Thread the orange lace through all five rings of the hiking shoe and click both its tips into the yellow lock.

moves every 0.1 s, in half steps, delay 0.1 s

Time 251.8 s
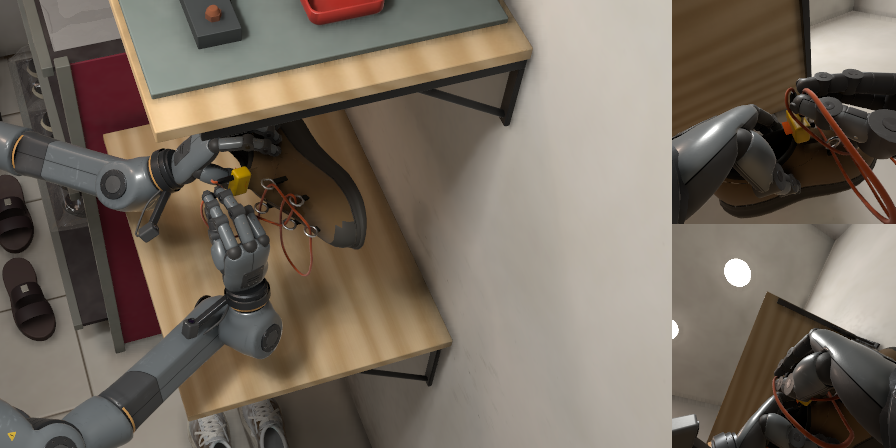C554 R474808479457445571536417458000t516539624i524555625m506556625r487542557e423844402 L491809499599514499486598489057t512493623i526422624m506418624r484414621e367849541

R507502507502502497500t507538479
R507502507503502495500t507539478i498478489m500481489
R508504505502502494500
R508504505501502496500
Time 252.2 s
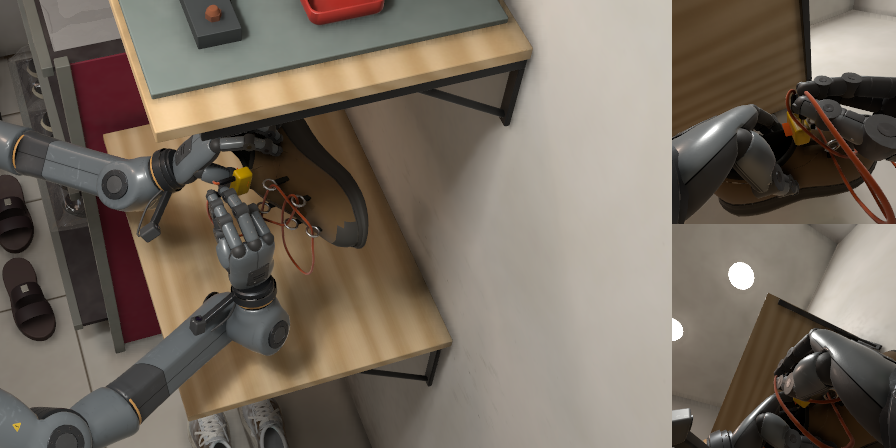C554 R476809480455445571532416456000t517542623i524555625m506556625r486543557e425842406 L492810500599514500486598489056t510493623i526423624m506418624r484413621e367849541

R508506505502502497500
R508504505 L491492492
R508502505500502500500
Lt512447485i498523495
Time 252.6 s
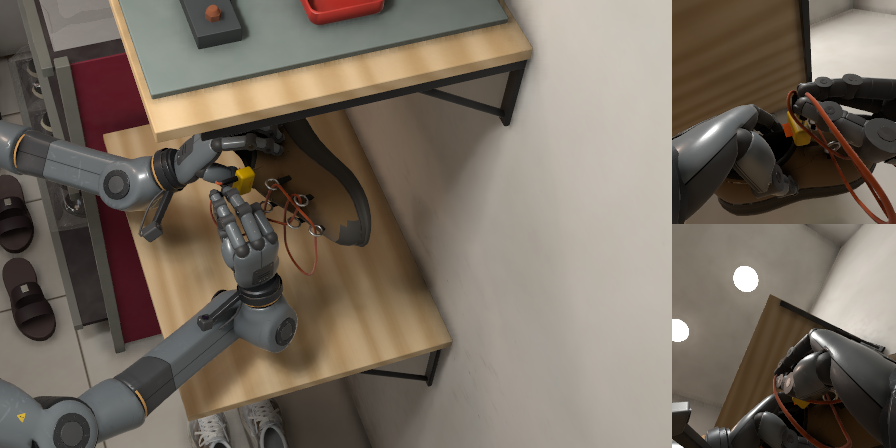C554 R477809481454445570530417454000t518542623i524556625m506556625r486543557e426841409 L492810500599514501486598489056t509493623i526423624m506418624r484413621e367849541

hold
R503502502 Lt511447485i498524494
hold
hold
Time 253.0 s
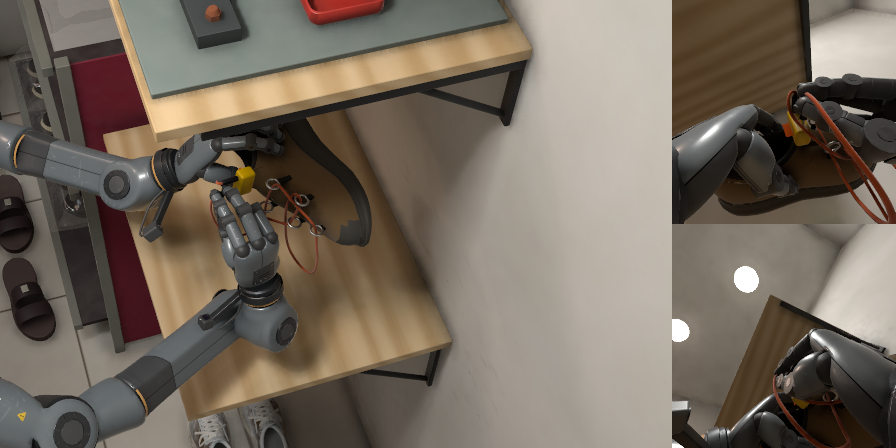C554 R477809480454445570530417454000t518542623i524556625m506556625r486543557e426841409 L492810500599514501487598489056t509493623i526423625m506418624r484413621e367849541

hold
hold
hold
hold
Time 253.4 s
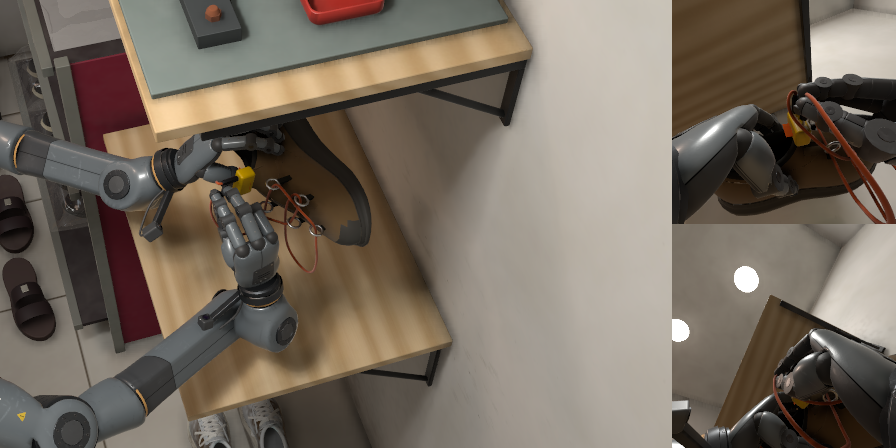C554 R477809480454445570530417454000t518542623i524556625m506556625r486543557e426841409 L492810500599514501486598489056t509493623i526423625m506418624r484413621e367849541

hold
hold
hold
hold
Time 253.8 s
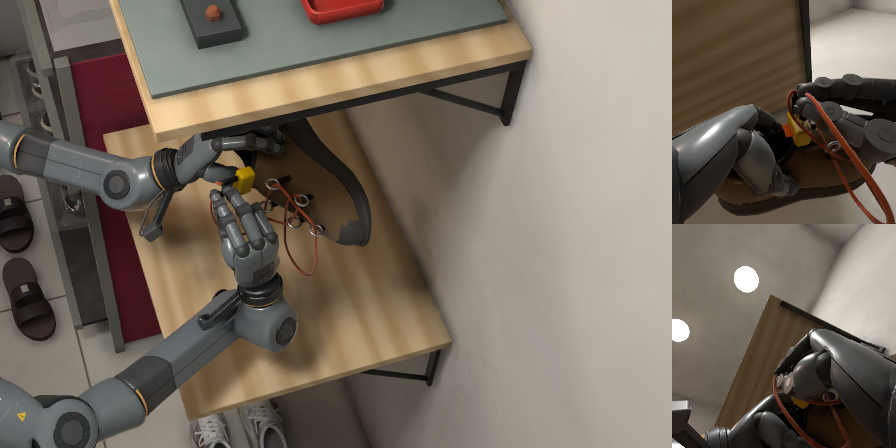C554 R477809481454445570530417454000t518542623i524556625m506556625r486543557e426841409 L492810500599514501486598489056t509493623i526423625m506418624r484413621e367849541

hold
hold
hold
hold
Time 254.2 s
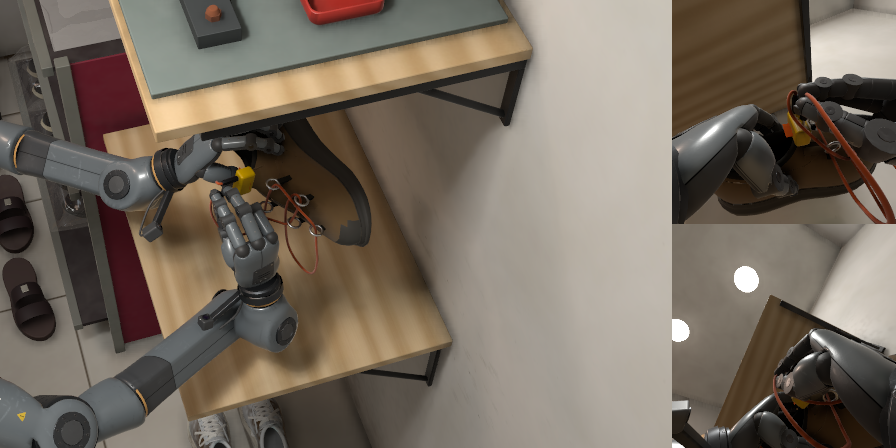C554 R477809481454445570530417454000t518542623i524556625m506556625r486543557e426841409 L492810500599514501486598489056t509493623i526423625m506418624r484413621e367849541

hold
hold
hold
hold
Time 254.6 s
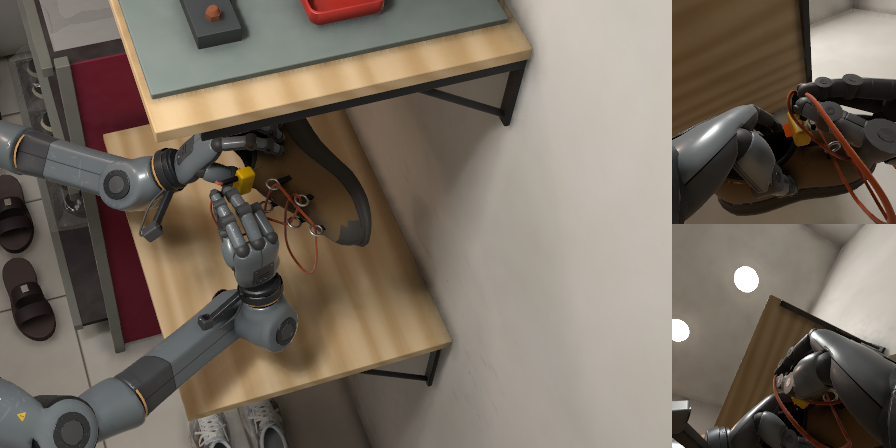C554 R477809481454445570530417454000t518542623i524556625m506556625r486543557e426841409 L492810500599514501486598489056t509493623i526423625m506418624r484413621e367849541

hold
R505504503501504496500
R502506504504508491500
R502506504506510487500
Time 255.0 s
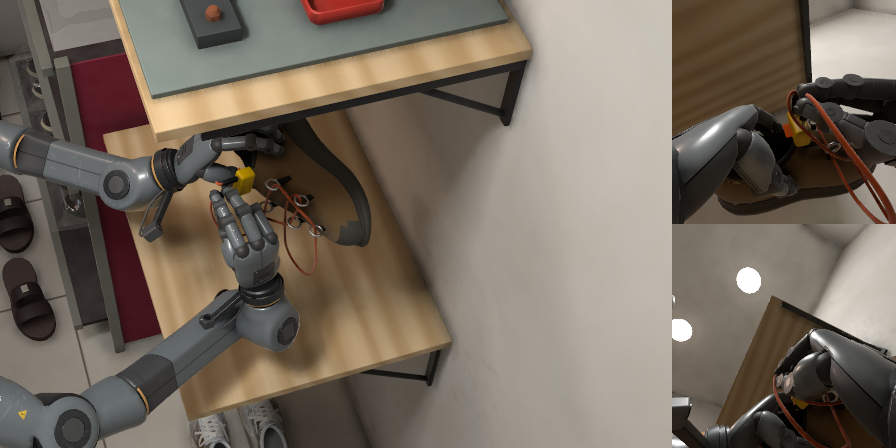C554 R476810481454445570526416452000t518543623i524556625m506556625r486543557e427841411 L492810500599514501487598489056t508493623i526423625m506418624r484413621e367849541

R502506504507510486500
R502504504507510486500
R502504504506510487500
R502504504505508489500
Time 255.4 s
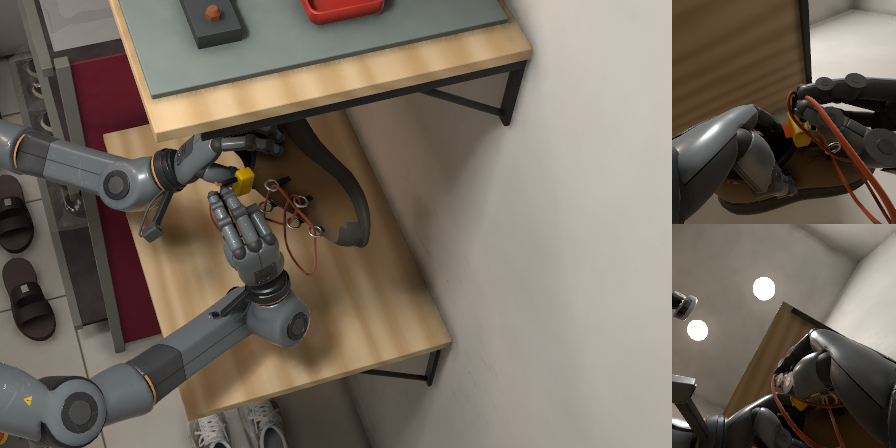C554 R476811481453446570513417445000t519544622i524557626m506556625r486543557e429838416 L492810500599513500487599489056t508493623i526424625m506418624r484413621e367849541

R502504504503506492500
R501502503501504496500
hold
hold
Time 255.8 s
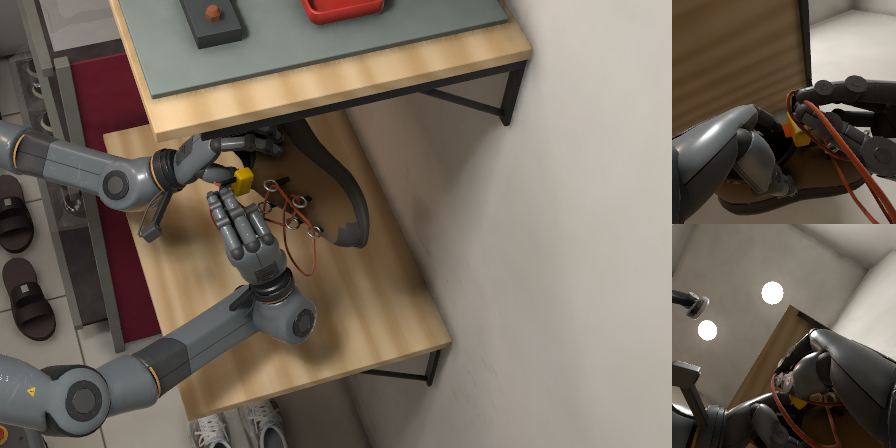C554 R476811481452447570508418443000t519544622i524557626m506556625r486543557e429837418 L492810500599513500487599489056t509493623i526423625m506418624r484413621e367849541

hold
hold
hold
hold
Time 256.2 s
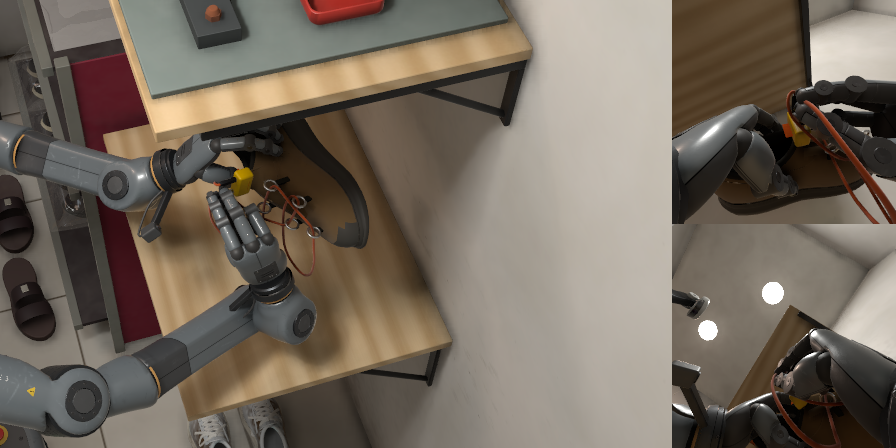C554 R476811481452447570508418443000t519544622i524557626m506556625r486543557e429837418 L492810500599513500487599489056t509493623i526423625m506418624r484413621e367849541

hold
R503502502
R507502504500500500500t505536478i498474488m500479488
R508504505t505537477
R512506508m500479487
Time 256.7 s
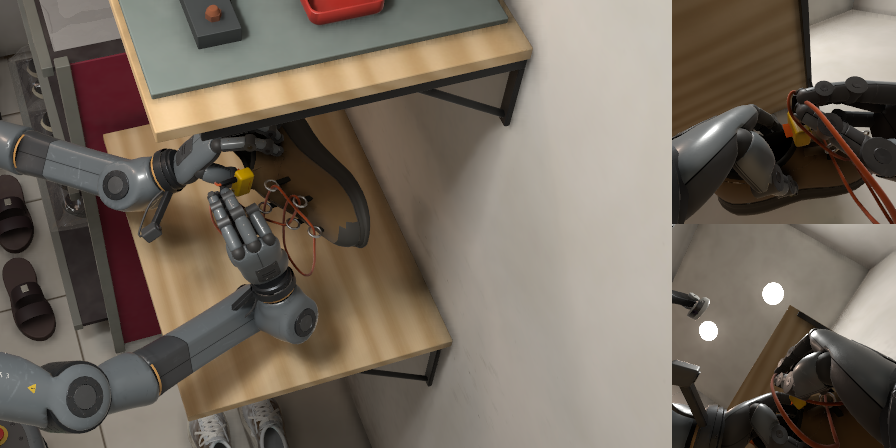C554 R477811481451447569508418443000t519545622i524558626m506557625r486543557e430836420 L492810500599514500487599489056t508493623i526423625m506418624r484413621e367849541

R513504506499500502500i498473487
R513504506
R513504506500500500500
R513504506
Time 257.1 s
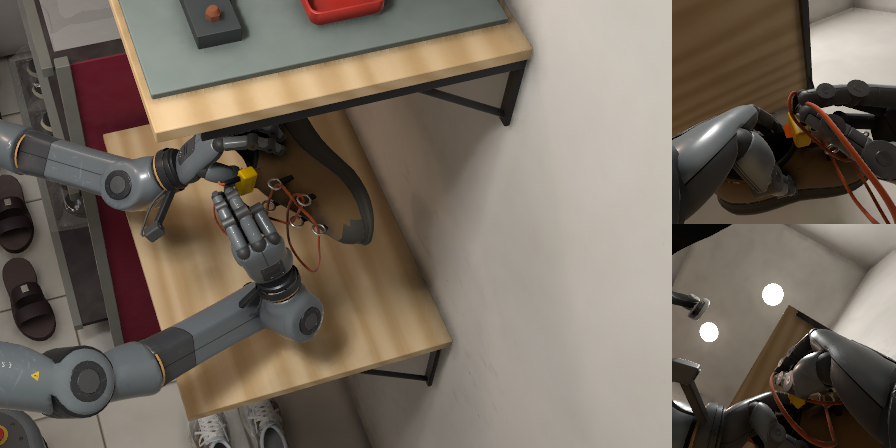C554 R478812482450447568508419442000t520546622i524559626m506557626r486543557e431833425 L493810501599514501487598489056t508493623i526424625m506418624r484413621e368849541

R512502508
hold
hold
R508500503
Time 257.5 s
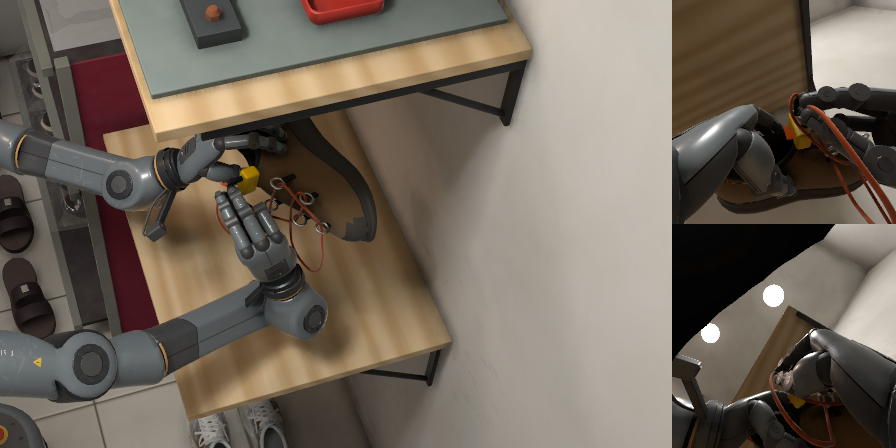C554 R479813483450447568507419442000t520547622i525559626m506557626r486543557e431832428 L493810501599514502487598489056t507493623i526424625m506418624r484412621e368849540

Lt513447485r501508500
R507500504
hold
hold
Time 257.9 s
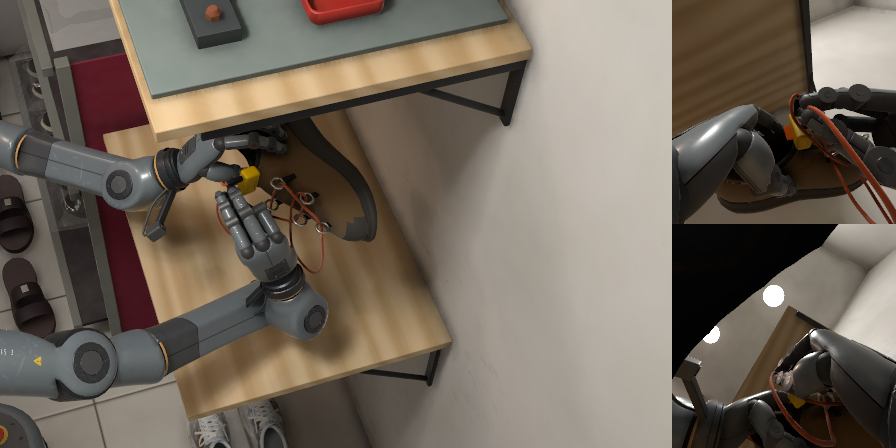C554 R479813483449447568507419442000t520547622i525559626m506557626r486543557e431832428 L493810501599514502487598489056t507493623i526424625m506418624r484412621e368849540

hold
hold
hold
hold
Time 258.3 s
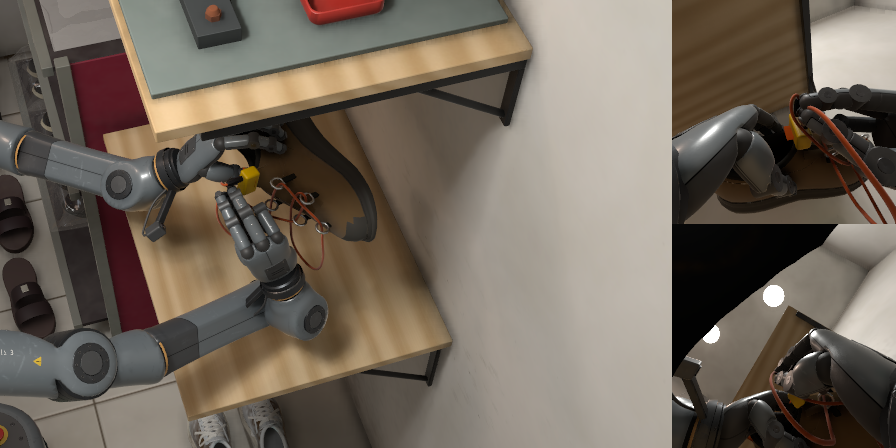C554 R479813483449447568507419442000t520547622i525559626m506557626r486543557e431832428 L493810501599514502487598489056t507493623i526424625m506418624r484412621e368849540

hold
hold
hold
hold
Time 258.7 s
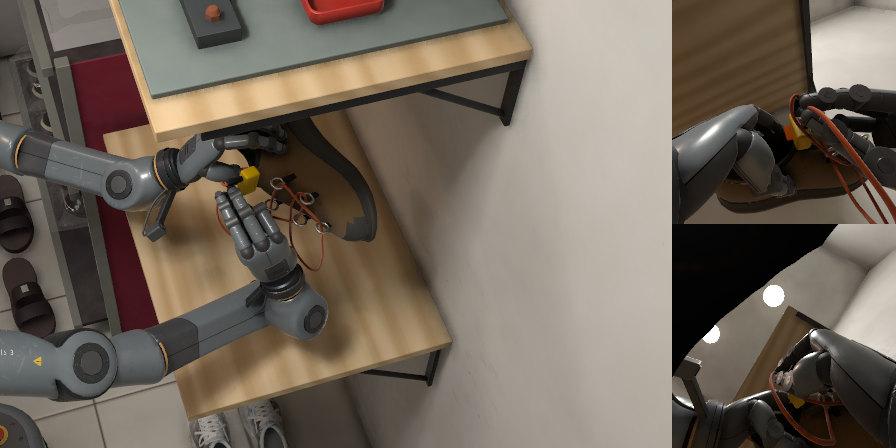C554 R479813483449447568507419442000t520547622i525559626m506557626r486543557e431832428 L493810501599514502487598489056t507493623i526424625m506418624r484412621e368849540

hold
hold
hold
hold
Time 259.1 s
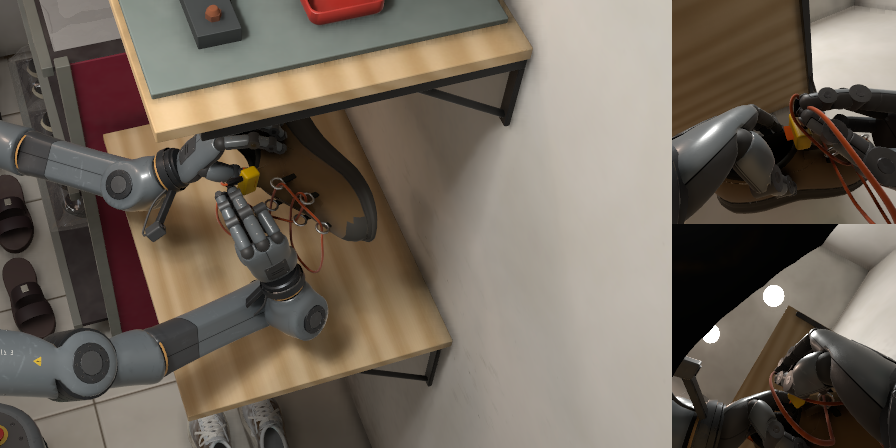C554 R479813483449447568507419442000t520547622i525559626m506557626r486543557e431832428 L493810501599514502487598489056t507493623i526424625m506418624r484412621e368849540

hold
hold
hold
hold
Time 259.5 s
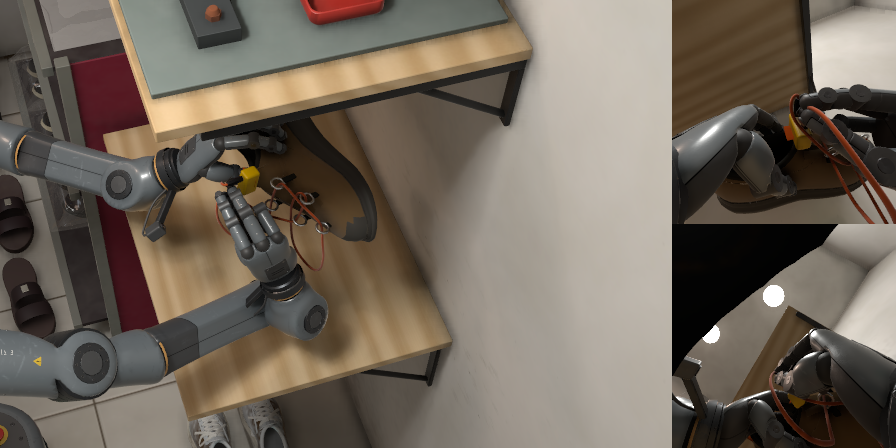C554 R479813483449447568507419442000t520547622i525559626m506557626r486543557e431832428 L493810501599514502487598489056t507493623i526424625m506418624r484412621e368849540

hold
hold
hold
hold
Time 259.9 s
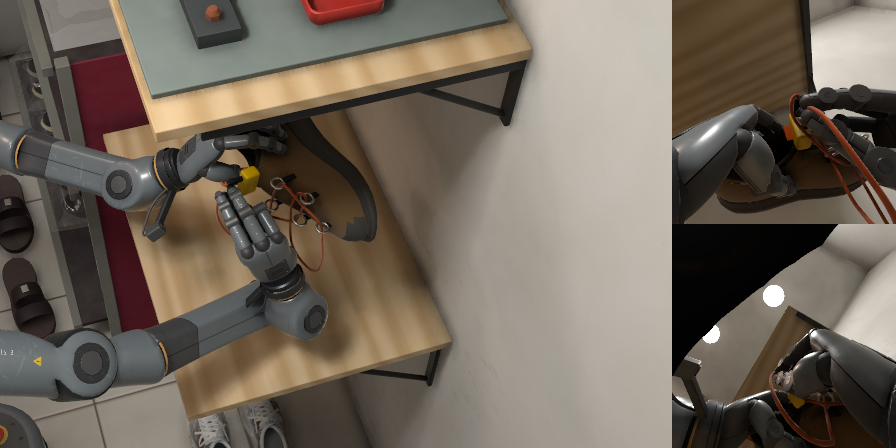C554 R479813483449447568507419442000t520547622i525559626m506557626r486543557e431832428 L493810501599514502487598489056t507493623i526424625m506418624r484412621e368849540

hold
L480490482
L479488481
L479488481
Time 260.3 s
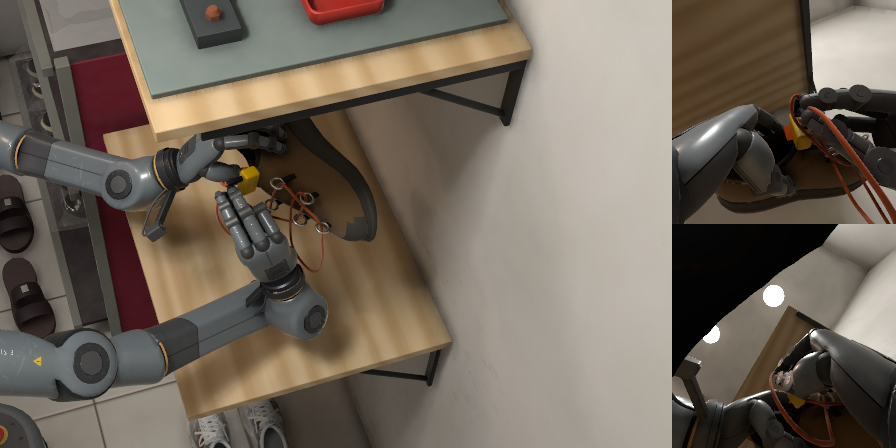C554 R479813483449447568507419442000t520547622i525559626m506557626r486543557e431832428 L493810501599514502487598489056t507493623i526424625m506418624r484412621e368849540

L480488480
L480490480
hold
L480490482498506499500
hold
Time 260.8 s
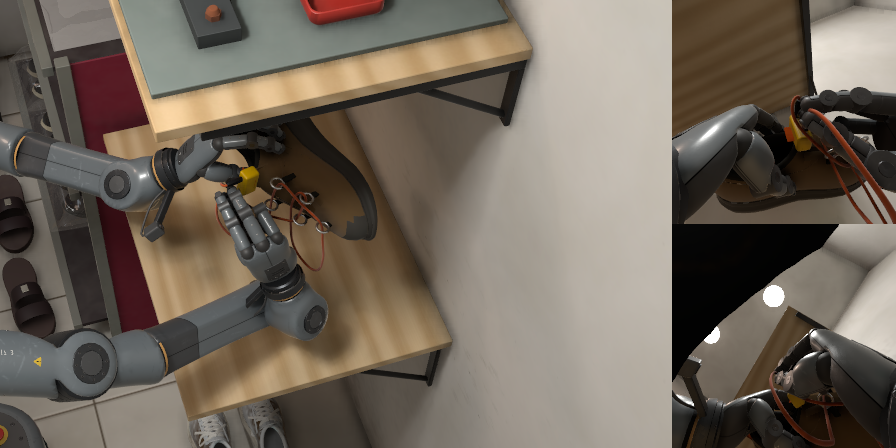C554 R479813482449447568507419442000t520547622i525559626m506558626r486543557e431832428 L493809501599514502487598489055t506492623i526424625m506418624r484411621e368849540

hold
hold
hold
L480490480
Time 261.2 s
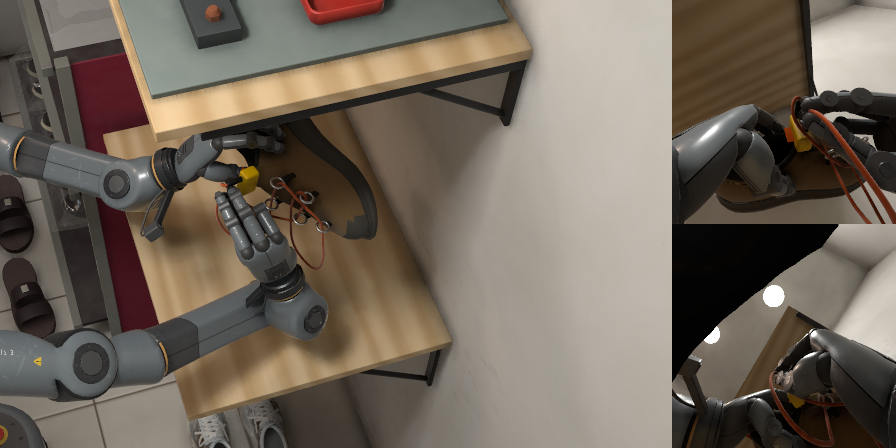C554 R479813482449447568507419442000t520547622i525559626m506558626r486543557e431832428 L493809501599514502487598488055t506492623i526424625m506418624r484411621e367849540

L478490478
L478490478
L478490478
hold
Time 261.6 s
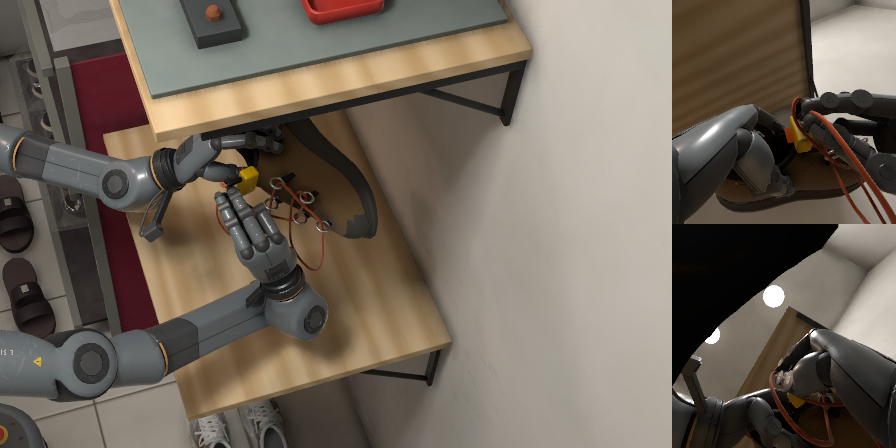C554 R479813482449447568507419442000t520547621i525559627m506558626r486543557e431832428 L492809501599514503487598488055t505492623i526424625m506418624r484411621e367849540

L480492480
hold
hold
R502498504497502505500t502529483i498474488m500479488r500500499
R496496499496502507500t501525486i498476490m500481490
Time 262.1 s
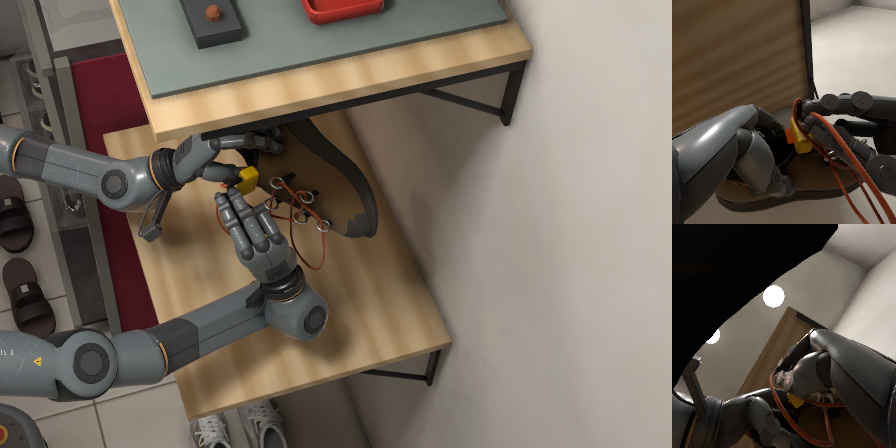C554 R479813482449447568507419442000t520547621i525559627m506558626r486543557e431832427 L492809500599514502487598488055t505492623i526424625m506418624r484411621e367850540

R491494496t501522489i498478491m500483491
R489494495495502504500t500520490i498479492m500484491
R489496495495500504500t500519491i498480493m500485492
R489496498t500518491
